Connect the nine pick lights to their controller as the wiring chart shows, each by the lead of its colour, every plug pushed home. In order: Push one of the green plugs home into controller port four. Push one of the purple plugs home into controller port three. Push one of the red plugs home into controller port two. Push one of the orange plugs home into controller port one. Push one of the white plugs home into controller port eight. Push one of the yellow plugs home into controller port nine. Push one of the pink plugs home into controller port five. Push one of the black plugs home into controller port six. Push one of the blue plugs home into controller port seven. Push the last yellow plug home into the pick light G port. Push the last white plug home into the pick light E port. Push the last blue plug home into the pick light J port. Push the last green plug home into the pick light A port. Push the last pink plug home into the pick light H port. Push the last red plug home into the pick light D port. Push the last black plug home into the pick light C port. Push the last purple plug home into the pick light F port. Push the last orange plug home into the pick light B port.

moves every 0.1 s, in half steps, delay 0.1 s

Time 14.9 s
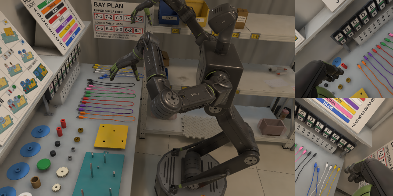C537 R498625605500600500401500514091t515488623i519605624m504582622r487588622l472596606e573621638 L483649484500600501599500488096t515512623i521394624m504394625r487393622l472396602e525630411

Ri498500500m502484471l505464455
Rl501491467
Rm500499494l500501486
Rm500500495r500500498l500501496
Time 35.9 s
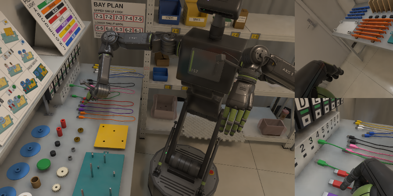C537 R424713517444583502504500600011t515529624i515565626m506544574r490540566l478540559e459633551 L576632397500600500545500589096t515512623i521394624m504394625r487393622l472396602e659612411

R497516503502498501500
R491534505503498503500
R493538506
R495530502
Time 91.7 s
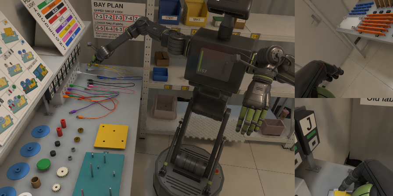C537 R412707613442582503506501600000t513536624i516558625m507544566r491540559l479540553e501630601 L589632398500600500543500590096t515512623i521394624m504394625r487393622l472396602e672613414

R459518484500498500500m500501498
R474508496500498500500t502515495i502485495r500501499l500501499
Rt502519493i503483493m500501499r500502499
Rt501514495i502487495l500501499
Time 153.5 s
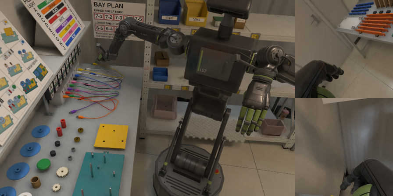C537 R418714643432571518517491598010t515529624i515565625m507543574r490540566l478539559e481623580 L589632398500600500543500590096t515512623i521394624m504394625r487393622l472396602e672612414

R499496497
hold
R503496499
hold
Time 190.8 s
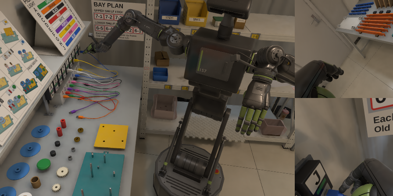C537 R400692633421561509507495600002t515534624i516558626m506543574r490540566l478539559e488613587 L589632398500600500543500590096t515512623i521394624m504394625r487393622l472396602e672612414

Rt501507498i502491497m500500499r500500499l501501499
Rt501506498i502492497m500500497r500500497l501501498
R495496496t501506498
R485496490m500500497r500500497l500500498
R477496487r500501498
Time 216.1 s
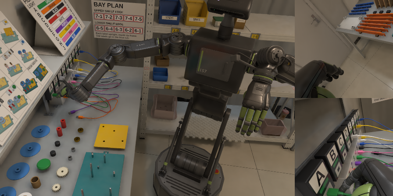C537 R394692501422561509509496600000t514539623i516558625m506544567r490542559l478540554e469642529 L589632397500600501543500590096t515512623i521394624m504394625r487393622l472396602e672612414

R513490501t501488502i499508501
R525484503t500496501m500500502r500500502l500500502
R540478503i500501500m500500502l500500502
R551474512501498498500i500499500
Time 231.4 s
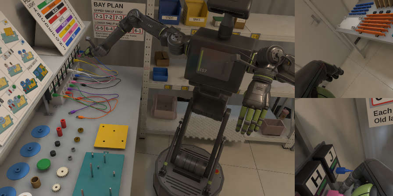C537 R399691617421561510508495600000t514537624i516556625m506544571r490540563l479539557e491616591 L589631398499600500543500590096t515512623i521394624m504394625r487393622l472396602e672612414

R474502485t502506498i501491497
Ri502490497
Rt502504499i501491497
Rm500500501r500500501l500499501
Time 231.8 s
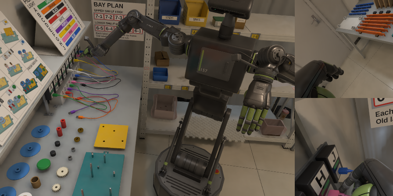C537 R398691616422561511509494599000t513539623i516558626m506544569r490541561l479540556e489616590 L590631398499600500543500590096t515512623i521394624m504394625r487393622l472396602e672612414

Rt502503500i501492498
R486502492t501501500i501496499l501500500
R494500500t500499500i500499500m500500499r500500499l500501499
R499500502t501496500i500500499
R503498503t502494500i500502499
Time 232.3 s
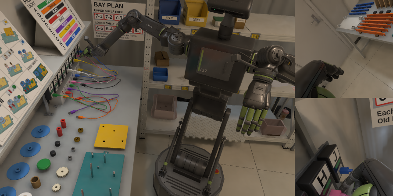C537 R397691616421561509508495600000t511538623i515561627m506544570r490541562l478540556e490616590 L589632398500600500543500590096t515512623i521394624m504394625r487393622l472396602e672612414

R506494502t504491501i500505499m500500502r500500502l500500501
R513490501t504491501i500504499m500499503l500500502
R526484499t502496501i500502500m500499503r500499503
R537480498m500500502r500500502l500500502
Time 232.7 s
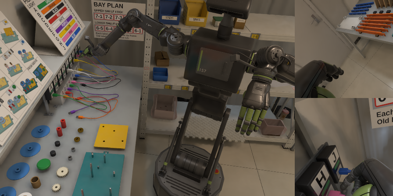C537 R399690616421561509507495600011t515529624i515565625m506543572r490541563l478540557e491615591 L589632398500600500543500590096t515512623i521394624m504394625r487393622l472396602e672612414

R549474491500498500500m500500502r500500502e538474528
R556474479501494498500t500504500i500496500r500500502l501499502e542474529
R546484449501490496500t500505500i500494500
R531498415502488494500i500494500
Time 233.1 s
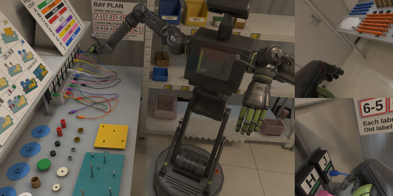C537 R409685613422562507505494600008t515531624i515563626m506543574r490541566l479540559e499609597 L589631398500600500543500590096t515512623i521394624m504394625r487393622l472396602e672612414

R519506396502488494500t500504500i501494500
R516508394502490494500t500504500i501494500
R511504427500492496500t500504500i501494500
R507500471t500504500i501494499
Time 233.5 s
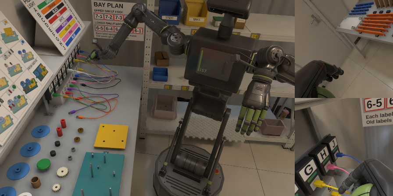C537 R413687591424565502496493600000t515536624i516556626m506543574r490540566l479539560e497608595 L589632398500600500543500590096t515512623i521394624m504394625r487393622l472396602e672612414

R510502463500496500500t499504500
R515508422501492496500t500504500e481516488
R516512399502488494500t500505500i500499500e471526480
R516516394502488494500t501507498i501494498m500500499r500500499
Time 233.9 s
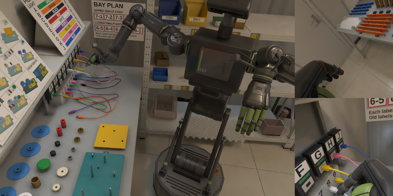C537 R416688579426567498491493599000t515539625i517552625m506543574r490540566l479539560e494609593 L589632398500600500543500590096t515512623i521394624m504394625r487393622l472396602e672612414

R517518395501488496500t502518493i503482493m500500497r500500497l500500498
R519522398501488496500t501514494i502484494l501500497
R518530406501490496500t500505498i501494498m500500497r500500497
R516540416501490496500t501503499i501496499m500500497r500500497l501500498
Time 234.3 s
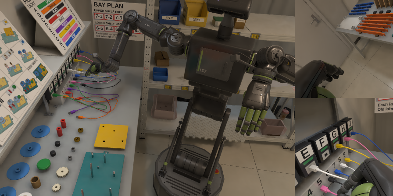C537 R419694555428569493482492598000t515541624i517551625m506543571r490540564l479539557e486616586 L589632398500600500543500590096t515512623i521394624m504394625r487393622l472396602e672612414

R511556438t501503499m500500497r500500497l500500498
R510570457i501496499m500500497l500500498
R508566473r499501498l500501499
R507554483m500501500r499501499
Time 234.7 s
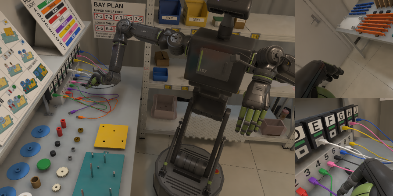C537 R421707542430570491479491597000t515540624i517551626m506543568r490540561l479540555e477625574 L589632397500600500543500590096t515512623i521394624m504394625r487393622l472396602e672612414

R505530493
R503508497t500504498m500500501
hold
Ri501497499
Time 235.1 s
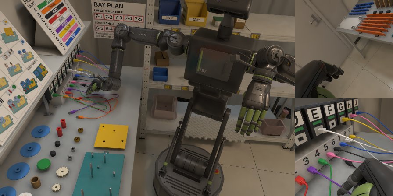C537 R422714541429570491479491597000t515540624i517551626m506544568r490541560l479541555e475630569 L589632398500600500543500590096t515512623i521394624m504394625r487393622l472396602e672612414

hold
R502506501502500501500
R504516501501500503500
R504518501501500503500i500499499r500500501
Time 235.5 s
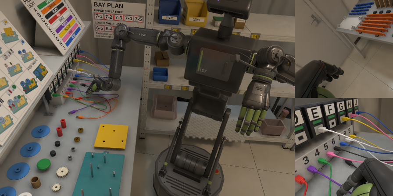C537 R422715541429570491479491597000t515539624i518550625m506544568r490541560l479541555e474630568 L589632398500600500543500590096t515512623i521394624m504394625r487393622l472396602e672612414

R501514503
R501508503t501502499i500503500m500500501r500500501l501499501
Rt500495500i498513503m500500504r500500502l500500502
Rt500489500i498517502m500500505r500501503l500500502
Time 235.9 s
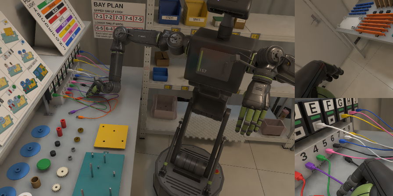C537 R422718541429570491479490597000t515538624i518550625m506544569r490541561l479540555e474632566 L589632398500600500543500590096t515512623i521394624m504394625r487393622l472396602e672612414

Ri497518501m500500504r500501503l500500502
Ri498510499r500500502l500500502
Rt500498500i499503499m500500501r500500502
Ri500499499r500499501l500499501
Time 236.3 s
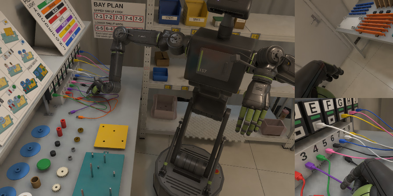C537 R422718541429570491479490597013t515528624i515568626m506544574r490541565l478540558e474632566 L589632398500600500543500590096t515512623i521394624m504394625r487393622l472396602e672612414

R502498501i500498499r500499501
R500508500t500501500
R496520499l501500501
R490516494
R484504492i500499500
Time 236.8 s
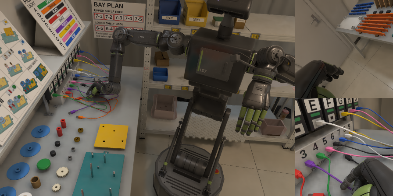C537 R421721541429570491479490597012t515528624i515565625m506544574r490540566l478539559e473634565 L589632398500600500543500590096t515512623i521394624m504394625r487393622l472396602e672612414

R480500490
R478500489
R477500489t498498501
R477500489
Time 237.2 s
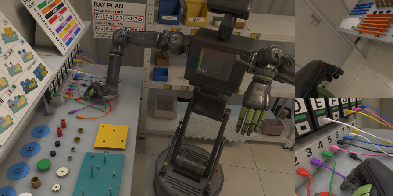C537 R417721539429569491479490597009t516530624i515565625m506544574r490540566l479539560e473635563 L589632397500600500543500590096t515512623i521394624m504394625r487393622l472396602e672612414

R478500489
R480502490t497497501
R488502493t497496501
R495504496500498500500
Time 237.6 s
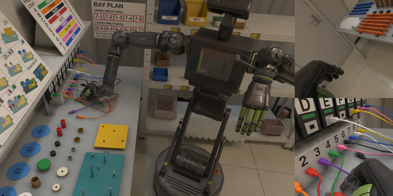C537 R412721537429569492479490597008t516531624i515565625m506544574r490540566l479539560e472637561 L589632397500600500543500590096t515512623i521394624m504394625r487393622l472396602e672612414

hold
Rt496494501
hold
Rt495493501
Rt496499501i500497500
Rt498503500i500495500
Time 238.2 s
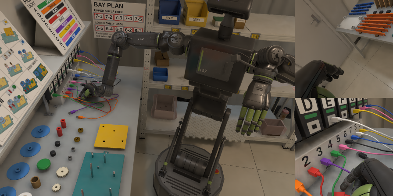C537 R411721536428569491478490597008t517531624i515565625m506544574r490540566l479539560e472637560 L589632397500600500543500590096t515512623i521394624m504394625r487393622l472396602e672612414

Rt498504500i500495500
Rt498505500i500495500
Rt498502499i500496499
Rt499513496i503485495m500500498r500500498l500500498
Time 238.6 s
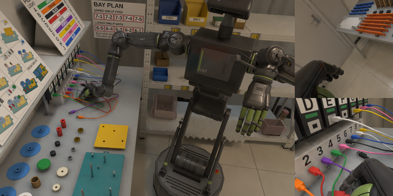C537 R411721536428569491478490597003t517534625i515561626m506544574r490540566l479539560e472637560 L589632397500600501543500590096t515512623i521394624m504394625r487393622l472396602e672612414

Rt500523491i504475490m500500497r500500497
Rt501528488i505472487m500500497r500500497l501500497
Rm500500497r500500497
Rm500500497r500500497l501500498
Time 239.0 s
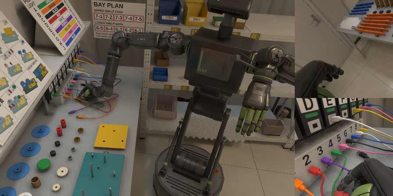C537 R411721536429569491478490597001t518535624i520558626m506544571r490540563l479539557e472637560 L589632397500600501543500590096t515512623i521394624m504394625r487393622l472396602e672612414

Rm500500497r500500497l500500498
R510500506m500500497r500500497l500500498
R522498511
R528498515m500500497r500501497l500501498
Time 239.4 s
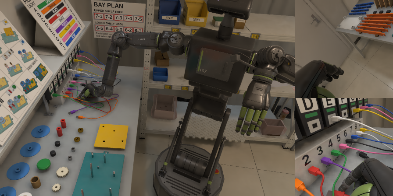C537 R411721536429569491478490597001t518535624i517558625m507544568r490540560l479539554e472637560 L589632397500600501543500590096t515512623i521394624m504394625r487393622l472396602e672612414

R533496515
R535496516m500500497l500501498
R531496514t500525490i504475489m500501498r499501499
R520496510t499518494i502482493m500501498l500501499
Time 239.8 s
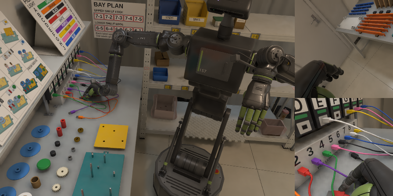C537 R418721539429569491478490597001t518535624i517558625m507544564r490541557l479541552e473635563 L589632398500600500543500590096t515512623i521394624m504394625r487393622l472396602e672612414

Rt499513496i502487496r500501499l500501499
Rr500502499
hold
Ri502486495
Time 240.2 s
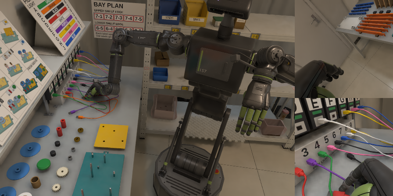C537 R420721540429569491478490597002t517535625i516559626m507545563r490542556l478542551e473634564 L589632398500600500543500590096t515512623i521394624m504394625r487393622l472396602e672612414

hold
hold
hold
hold
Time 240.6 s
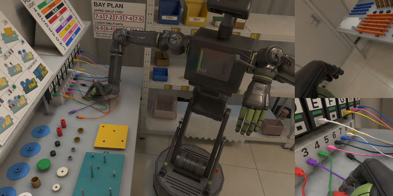C537 R420721540429570491478490597002t517535625i516559626m507545562r490543556l478542551e473634564 L589632398500600500543500590096t515512623i521394624m504394625r487393622l472396602e672612414

hold
R523480507500508500500
R542460514500514500500
R535436516500518500500t500515495i502485495
R514420514498520499500t501518493i503483493
